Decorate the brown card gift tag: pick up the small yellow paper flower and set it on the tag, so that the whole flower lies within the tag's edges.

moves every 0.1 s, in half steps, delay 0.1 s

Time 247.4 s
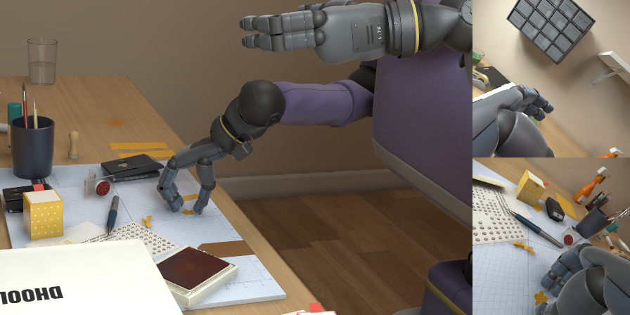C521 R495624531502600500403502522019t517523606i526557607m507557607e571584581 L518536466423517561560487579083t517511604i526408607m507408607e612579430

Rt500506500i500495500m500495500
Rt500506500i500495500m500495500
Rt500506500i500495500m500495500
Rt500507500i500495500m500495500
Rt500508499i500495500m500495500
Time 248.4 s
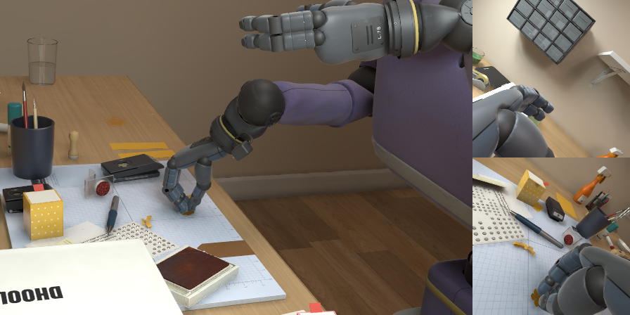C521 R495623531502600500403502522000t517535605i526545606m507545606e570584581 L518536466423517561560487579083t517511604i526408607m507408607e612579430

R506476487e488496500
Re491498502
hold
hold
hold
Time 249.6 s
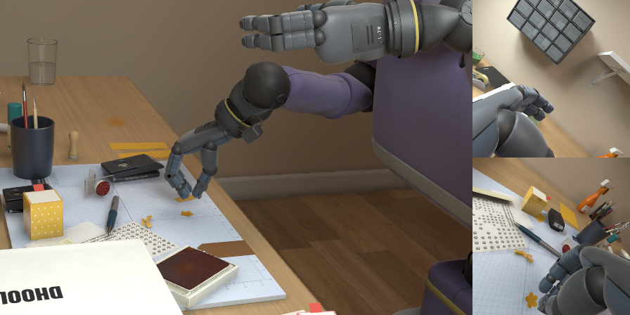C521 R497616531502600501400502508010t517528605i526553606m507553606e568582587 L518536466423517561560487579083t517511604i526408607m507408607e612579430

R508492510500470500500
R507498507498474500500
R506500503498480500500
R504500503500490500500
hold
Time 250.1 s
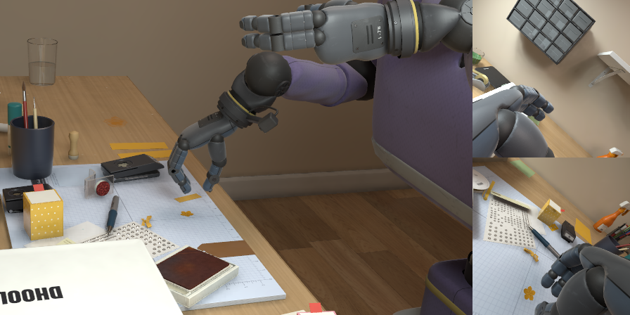C521 R498615532502600500401502486019t517524605i526558606m507558606e568580594 L518536466423517561560487579083t517511604i526408607m507408607e612579430

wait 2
R502500498
R501502496
R499504494
R497506495
R497506495
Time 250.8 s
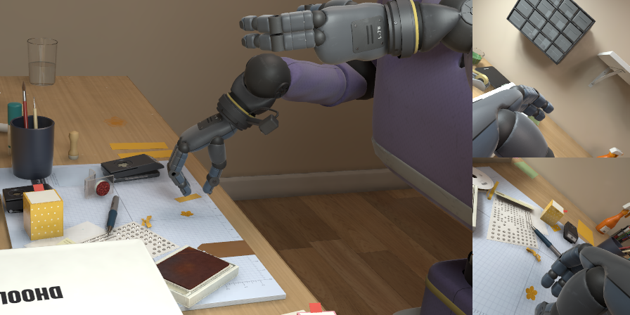C521 R498616531502600500401502485019t517524605i526558606m507558606e567580594 L518536466423517561560487579083t517511604i526408607m507408607e612579430

R499506496
R499506496
R499506496
R497506495500498500500
R496506497
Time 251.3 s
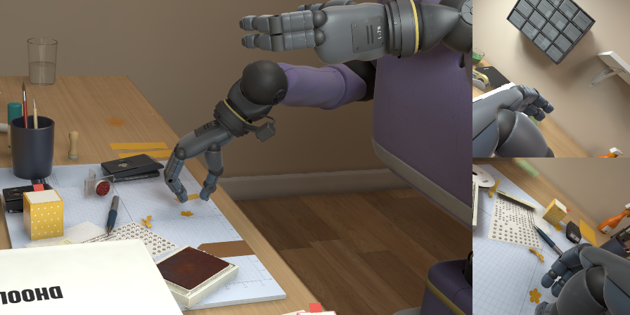C521 R497619530502600500401502485019t517524605i526558606m507558606e567581592 L518536466423517561560487579083t517511604i526408607m507408607e612579430

R496506497
R498506498
R498506498
R498506500
R496506499
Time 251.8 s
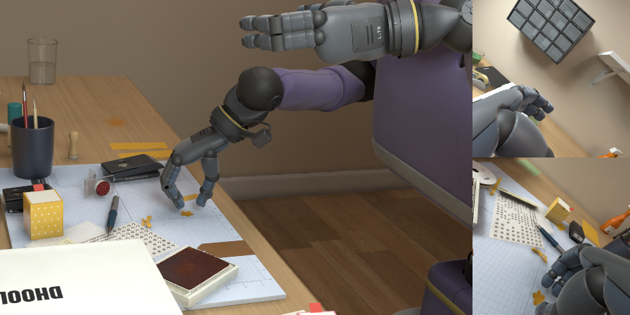C521 R496621530502600501401502484019t517524605i526558606m507558606e566581591 L518536466423517561560487579083t517511604i526408607m507408607e612579430

R496506501
R498506502
R498504502
R498504502
R498504502
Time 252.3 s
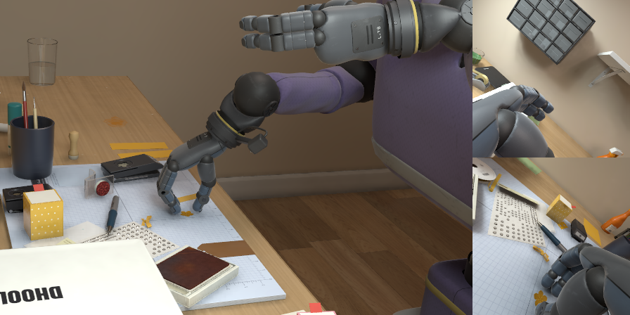C521 R495623530502600500401502484019t517524605i526558606m507558606e566581591 L518536466423517561560487579083t517511604i526408607m507408607e612579430

R498504502
R502498500
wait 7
R502500500
hold
hold
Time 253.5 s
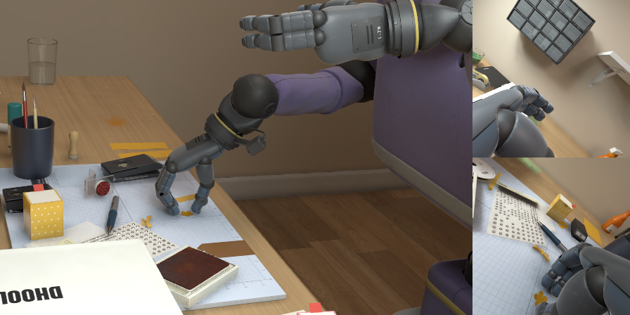C521 R494624530502600500401502484019t517523606i526557606m507557606e566581591 L518536466423517561560487579083t517511604i526408607m507408607e612579430

Rt500506500i500496500m500496500
hold
Ri500496500m500496500
Rt500506499i500496500m500496500
Rt500506499i500496500m500496500
Rt500505500i500496501m500496501
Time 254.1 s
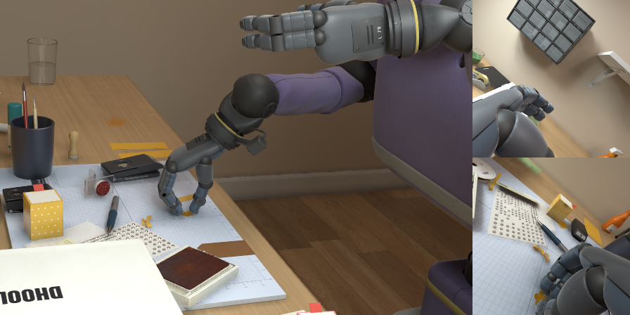C521 R494624530502600500401502484009t517528606i526552606m507552606e566581591 L518536466423517561560487579083t517511604i526408607m507408607e612579430

Rt500504500i500496500m500496500
Rt500505500i500495500m500495500
Rt500505500i500495500m500495500
Rt500503499i500499500m500499500
R502498502t501507497i500497498m500499499
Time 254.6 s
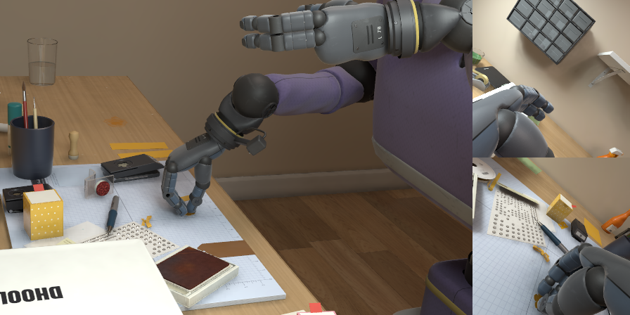C521 R494624530502600500401502484000t516532606i526546607m507546607e566581591 L518536466423517561560487579083t517511604i526408607m507408607e612579430

R502492502t501507498
R502484498t501506498
R506476489
R506476487
hold
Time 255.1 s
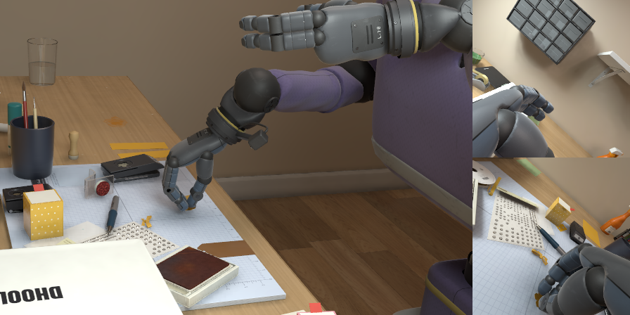C521 R495620529502600500401502484000t516533605i526547606m507547606e566581590 L518536466423517561560487579083t517511604i526408607m507408607e612579430

hold
hold
R510486488497496506500
R519476475494492511500
R527476464492488513500
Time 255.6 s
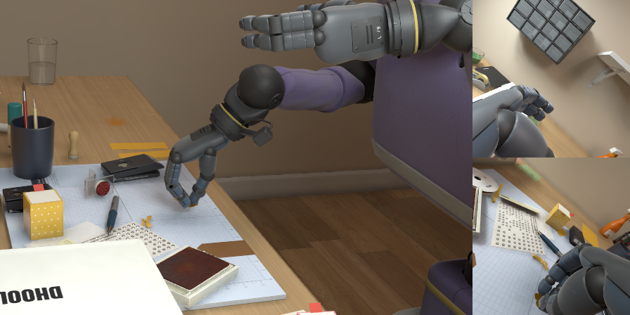C521 R496618526500600499402499482000t516533605i526547606m507547606e566581590 L518536466423517561560487579083t517511604i526408607m507408607e612579430

R530480457492486513500
R533486453494486511500
R532492449497486508500
R532500449502488502500
R531506451505488497500
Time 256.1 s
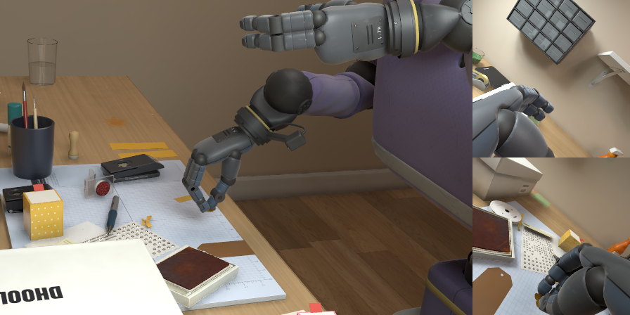C521 R504615513491599494405490470000t516533605i526547606m507547606e570583586 L518536466423517561560487579083t517511604i526408607m507408607e612579430

R529512452508486491500
R524518456508484487500
R518522469508488487500
R511518482508492491500e481496484
R505510493503494494500e485496493
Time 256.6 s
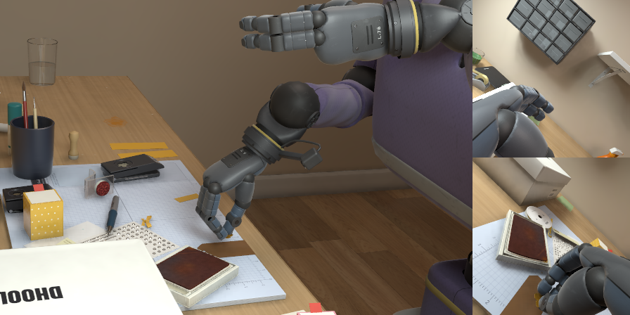C521 R510620503501600501409501459000t516533605i526547606m507547606e567583579 L518536466423517561560487579083t517511604i526408607m507408607e612579430

R502502498500498498500e494498499
hold
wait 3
R502500502
R502502502t501504499i500497499
R502504502
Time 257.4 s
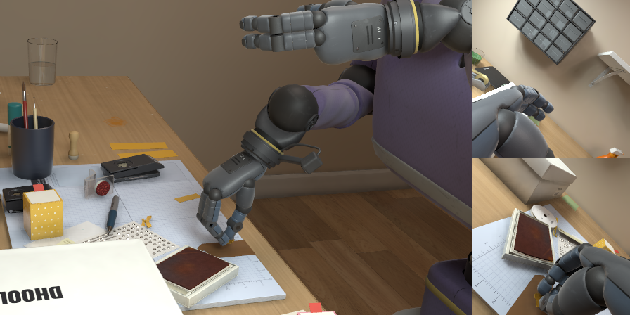C521 R510621503502600501409502458000t516533605i526547606m507547606e567583579 L518536466423517561560487579083t517511604i526408607m507408607e612579430

R502506502
R502506500
R502504500
hold
R502500500
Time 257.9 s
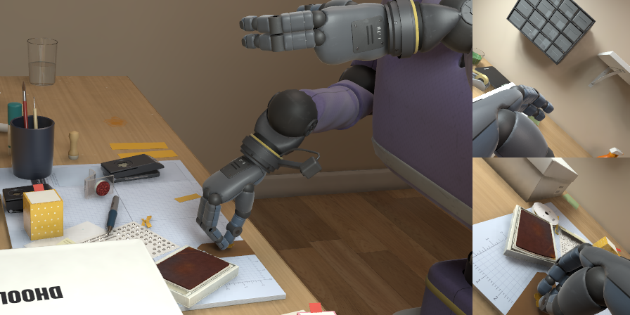C521 R510623503502600501409502458000t516533605i526547606m507547606e567583579 L518536466423517561560487579083t517511604i526408607m507408607e612579430

R500502500
R502502500
R502502500
hold
R502498500
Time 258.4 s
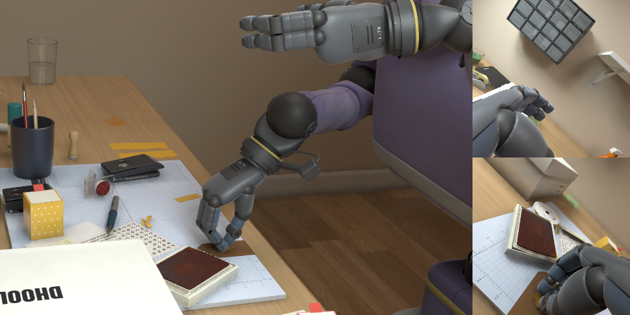C521 R510624503501600501409502458000t516533605i526547606m507547606e567583579 L518536466423517561560487579083t517511604i526408607m507408607e612579430

Rt501503499i500498499
hold
hold
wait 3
R502498502t501502500i500500499m500501500
Rt501496500i500505500m500505500
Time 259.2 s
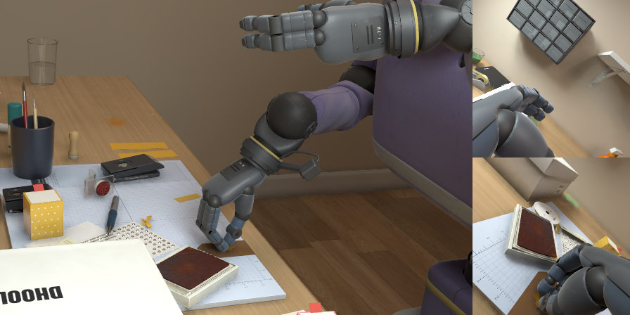C521 R510624503502600501409502458000t516533605i526547606m507547606e567583579 L518536466423517561560487579083t517511604i526408607m507408607e612579430

Rt501491500i500509500m500509500
Rt500490500i500509500m500509500
Rt500492500
Rt500496500i500503500
hold
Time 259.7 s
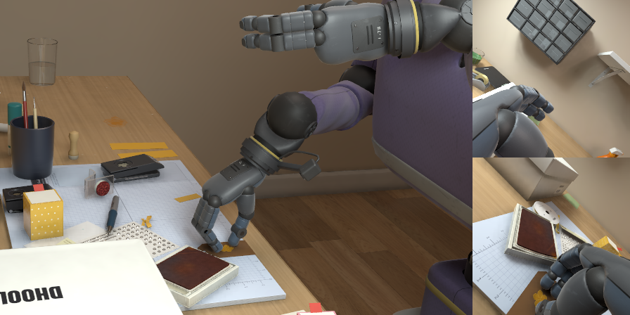C521 R510624503502600501409502458017t517524605i526556606m507556606e567583579 L518536466423517561560487579083t517511604i526408607m507408607e612579430

hold
R502494500
R502488500
R500488500
R500492500
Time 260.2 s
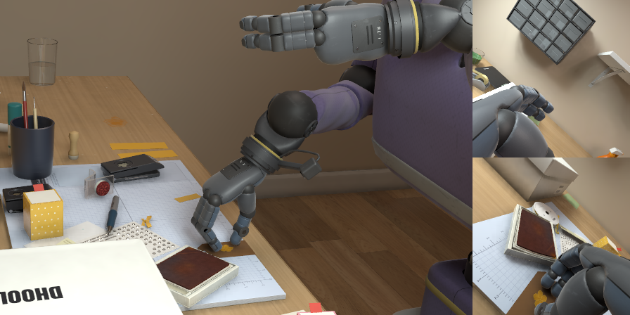C521 R510622503502600501409502458019t517523605i526557606m507557606e567583579 L518536466423517561560487579083t517511604i526408607m507408607e612579430

hold
hold
R504484501
R504468503497500504500
R507456507487500514500
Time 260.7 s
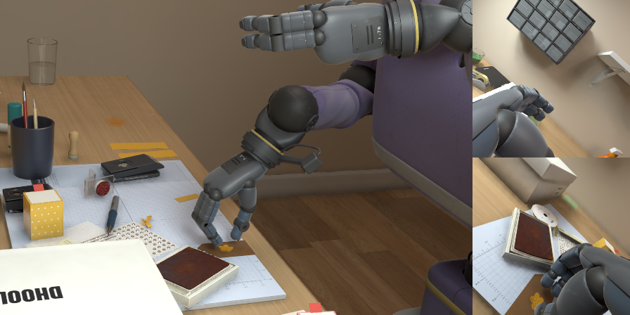C521 R510620503501600501409501458019t517523605i526557606m507557606e567583579 L518536466423517561560487579083t517511604i526408607m507408607e612579430

R512450510480500523500
R520446514475500526500
R521444516475500528500
R525444521474498530500
R528446525475498528500
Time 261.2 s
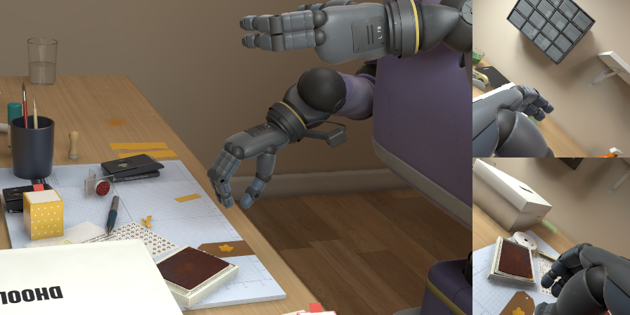C521 R513607506480596481412474460019t517523605i526557606m507557606e575583589 L518536466423517561560487579083t517511604i526408607m507408607e612579430

R531448528473500528500
R533450528475500528500
R534456527479500525500
R529466521485500518500
R516480513490500510500
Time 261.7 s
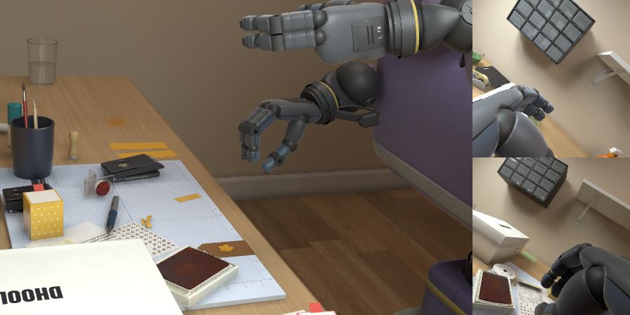C521 R521593513457581461423444469019t517523605i526557606m507557606e595580602 L518536466423517561560487579083t517511604i526408607m507408607e612579430

hold
hold
hold
hold
hold
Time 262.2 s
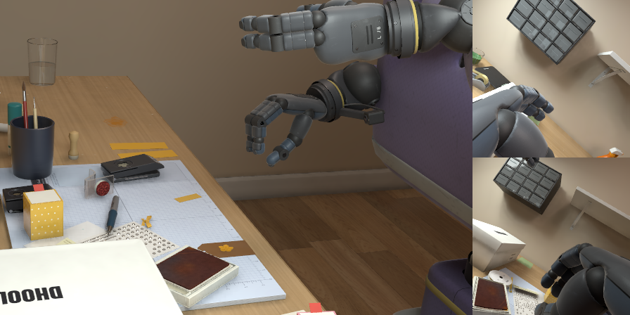C521 R521592514456580459424442470019t517523605i526557606m507557606e596579603 L518536466423517561560487579083t517511604i526408607m507408607e612579430

hold
hold
hold
hold
hold
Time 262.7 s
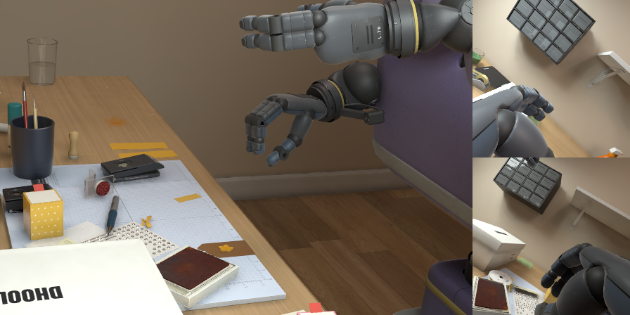C521 R521592513456580459424443470019t517523605i526557606m507557606e596579603 L518536466423517561560487579083t517511604i526408607m507408607e612579430

done
